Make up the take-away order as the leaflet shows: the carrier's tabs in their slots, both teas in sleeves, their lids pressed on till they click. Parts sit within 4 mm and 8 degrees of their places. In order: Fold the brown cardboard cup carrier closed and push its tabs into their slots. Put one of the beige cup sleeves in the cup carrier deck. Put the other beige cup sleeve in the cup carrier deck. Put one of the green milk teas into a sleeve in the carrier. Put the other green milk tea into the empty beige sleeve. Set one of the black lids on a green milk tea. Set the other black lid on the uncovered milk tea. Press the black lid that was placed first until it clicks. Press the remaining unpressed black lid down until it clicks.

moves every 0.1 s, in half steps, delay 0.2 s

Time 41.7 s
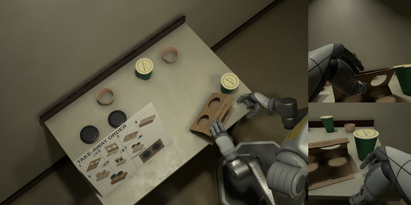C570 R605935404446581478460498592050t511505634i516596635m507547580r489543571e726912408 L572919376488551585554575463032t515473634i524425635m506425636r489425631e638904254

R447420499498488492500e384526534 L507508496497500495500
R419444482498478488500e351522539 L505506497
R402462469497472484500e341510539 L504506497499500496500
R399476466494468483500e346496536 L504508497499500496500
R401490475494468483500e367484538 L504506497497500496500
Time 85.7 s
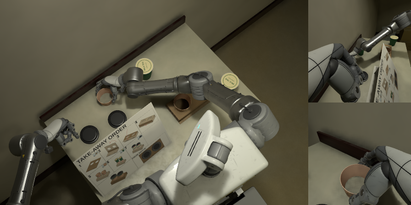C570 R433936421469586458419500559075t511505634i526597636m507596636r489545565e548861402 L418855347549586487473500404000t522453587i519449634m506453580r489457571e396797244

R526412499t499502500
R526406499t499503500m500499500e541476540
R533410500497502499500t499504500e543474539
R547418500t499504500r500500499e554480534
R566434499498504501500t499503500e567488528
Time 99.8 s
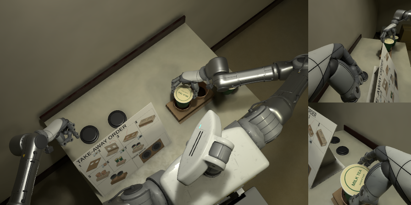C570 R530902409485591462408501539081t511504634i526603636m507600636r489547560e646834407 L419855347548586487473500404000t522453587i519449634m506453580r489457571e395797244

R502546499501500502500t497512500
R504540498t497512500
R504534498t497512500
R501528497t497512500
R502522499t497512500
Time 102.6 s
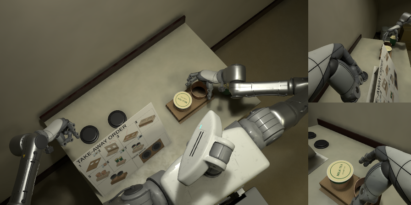C570 R549908417472591470427500568103t509490633i525612635m507613635r489543571e660837388 L419855347548586487473500404000t522453587i519449634m506453580r489457571e395797244

R567500523502534499500
R567502523502534499500e525508437
R567502523502534499500e521508439
R567502523502534499500
R567502523502534499500
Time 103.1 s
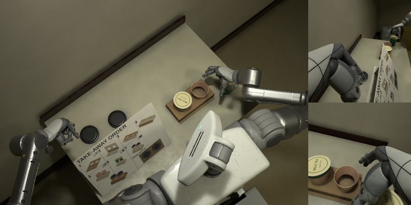C570 R567908424465592480452501588103t509490633i525612635m507613635r489543571e670838371 L419855347548586487473500404000t522453587i519449634m506453580r489457571e395797245

R565504524502534499500
R562510523499534498500
R556516520499528498500
R543518515502520499500
R527516509502514499500
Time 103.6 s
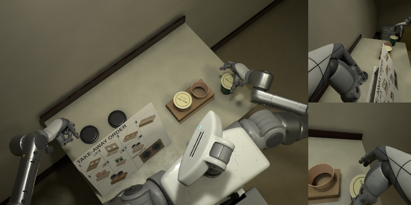C570 R584909431462592492481501598103t509490633i525612635m507613635r489543571e673841355 L419855347548586487473500404000t522453587i519449634m506453580r489457571e395797245

R512508503
hold
hold
R501518497t501505501i500497501m500498500
R501536497t501508501i500494501m500494500
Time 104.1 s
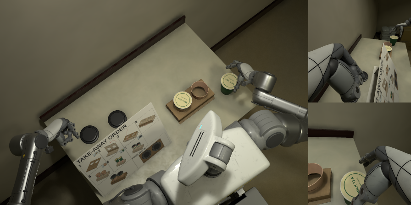C570 R588912433462592496489500599103t509490633i525612635m507613635r489543571e672845349 L419855347548586487473500404000t522453587i519449634m506453580r489457571e395797245

R502538499t502510501i500491500m500491500
R502530499t502510500i500490500m500490500
R501518497t502510500i500491499m500490500
R501508497t500498500i500501500m500490500
Rm500489500
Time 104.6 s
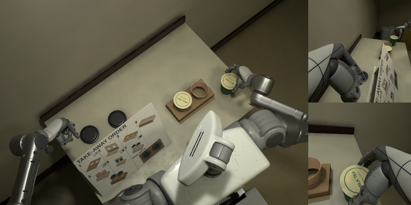C570 R589921433462592496489500599083t511501634i526602635m506601635r489543571e669851347 L419855347548587487473500404000t522453587i519449634m506453580r489457571e395797245

Rt501507501i500496501m501500500
Rt501515501i500493501m500501500r500500498
Rt501519500i500492500m500499499r500500497
Rt501515500i499493500m500495499r500500497
Rt501513500r500500497
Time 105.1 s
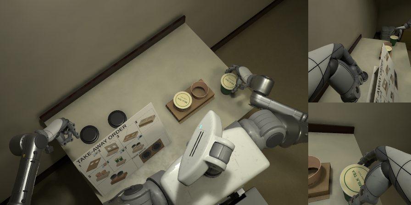C570 R589921433462592496489500599082t511502634i526601636m507599635r489543570e669851347 L419855347548586487473500404000t522453587i519449634m506453580r489457571e395797245

Rt500512500i499491501m500494500r500500497
Rt500512500r500500497
Rt500512500m500495500r500501497
Rt500513500r500501497
R502494499t500513501r500501497
R500478500t500513501
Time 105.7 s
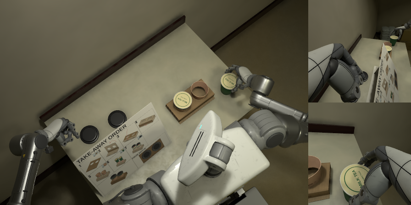C570 R588921433462592496489500599081t511503634i526601635m507599635r489544564e668851347 L419855347548586487473500404000t522453587i519449634m506453580r489457571e395797245

R499456498t500513501r500501498e516470515
R494436496500498500500t500513500r500502499
R488418494500496500500t500513500
R482412495500494500500t500513500
R475416494500490500500t500513500
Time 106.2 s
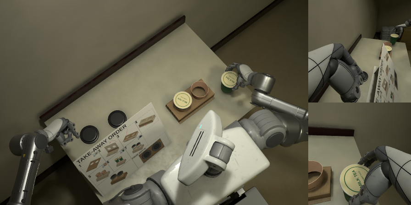C570 R588913433462592495489500599081t511503634i526602635m507599635r489546561e671846350 L419855347548586487473500404000t522453587i519449634m506453580r489457571e395797245

R459428489500482500500t500513500
R445442487500476500500t500513500
R436462487500470500500t500513501
R433480486501468502500t500513501
R433490486499466503500t500513500
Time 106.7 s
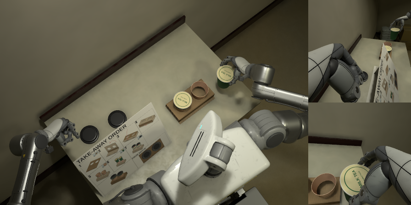C570 R578893431463592491476500597081t511503634i526602635m507599635r489547561e675832361 L419855347548587487473500404000t522453587i519449634m506453580r489457571e395797245

R433496486498466501500t500513500
R435504485500470500500t500513500
R438510486501474502500t500513500
R450512489501482502500t500513500e469518542
R467512491501490502500t500512500e475518527
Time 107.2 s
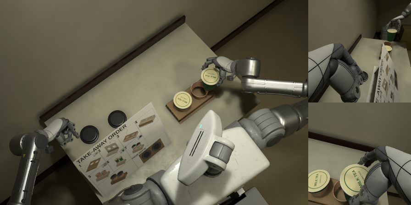C570 R559891427468593480448501585081t511503634i526602635m507599635r489547561e669830379 L419855347548587487473500404000t522453587i519449634m506453580r489457571e395797245

R484508494t500512501e486514513
R496502497498498501500t500513501e494506505
Rt500513501e496504502
Rt500513500
Rt500513500
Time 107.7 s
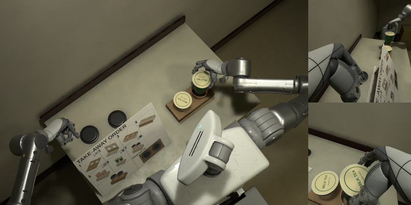C570 R551895425469592476440501580081t511503634i526602635m507599635r489547561e664834385 L419855347548587487473500404000t522453587i519449634m506453580r489457571e395797245

R502500499t500513500
R502516499499500503500t500513500
R504534500498500505500t500512500
R504544498t500512500
R502548499t500512500
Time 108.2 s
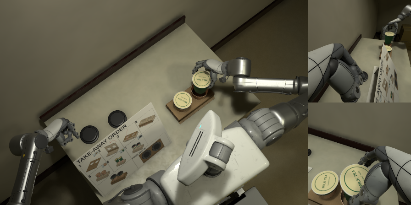C570 R551896425469592476440500580081t511503634i526602635m507599635r489547561e664835385 L419855347548586487473500404000t522453587i519449634m506453580r489457571e395797245

R502550499t500513501
R502548499t500513501
R502542499t500513501
R501536497t500513500
R501528497t500513500
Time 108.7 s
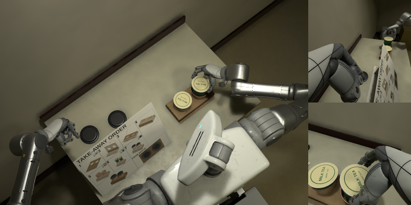C570 R551910426467591475440500580081t511503634i526602635m507599635r489547561e661844381 L419855347548587487473500404000t522453587i519449634m506453580r489457571e395797245

R501524497t500513500
R502520499t500512500
R502516499t500512500
Rt500512500
Rt500513500
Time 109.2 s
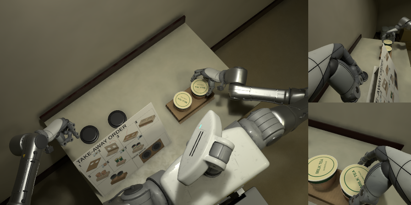C570 R551919425467591475440500580081t511503634i526602635m507599635r489547561e659850378 L419855347548587487473500404000t522453587i519449634m506453580r489457571e395797245

R504498498t500513500
Rt500512500
R502500499t500509500i500494500m500497500
Rt500503500i500498500m500499500
R501500497t500500501i500501500m500501500
Rt500499500
R502498499i500501500m500501500
Ri500501500m500501500
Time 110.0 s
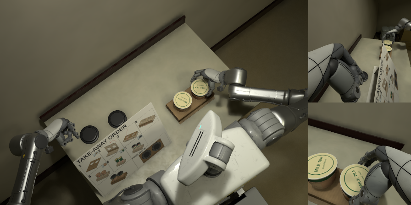C570 R551921425467591476440500580084t511501634i526603635m507599635r489547561e659850378 L419855347548586487473500404000t522453587i519449634m506453580r489457571e395797245

R502494499t500498500i500503500m500503500
R499474498t499493500i500506500m500507500r500499503
R494450496500498500500t498489499m500509500r500499506e509468522
R472436489498490501500i500506500m500509500r500499506
R447434483498482501500t499496500r500499505
R424456477498476501500r500498504
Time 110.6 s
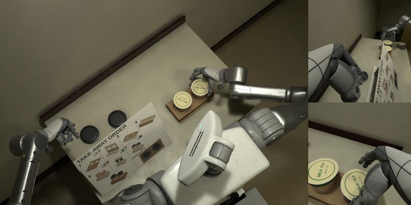C570 R550913425468591475439500579101t509491633i526610635m507608635r489545565e660847380 L419855347548586487473500404000t522453587i519449634m506453580r489457571e395797245

R408480471498474501500r500498504
R403492469497474499500
R403496469497474499500r500500501
R403498469498474501500
R403498469498474501500
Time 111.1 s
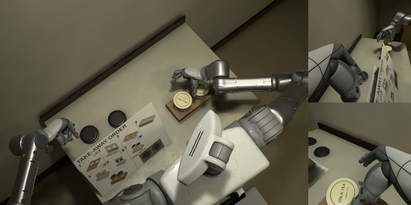C570 R527906418475591467422502563103t509489633i526613635m507612635r489543571e647847396 L419855347548586487473500404000t522453587i519449634m506453580r489457571e395797245

R404498471498474501500
R403496469498474501500
R403496469498474501500
R403498469498474501500
R405498468498476501500
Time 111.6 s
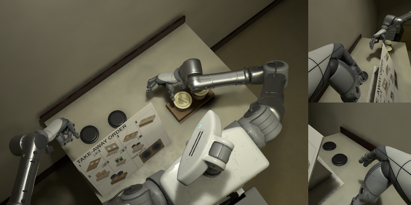C570 R500906410484590459409503541103t509489633i526613635m507612635r489543571e622854410 L419855347548587487473500404000t522453587i519449634m506453580r489457571e395797245

R405496468498476501500
R404496471499476503500
R404498471499476503500
R406506470498476501500
R411518472500476500500
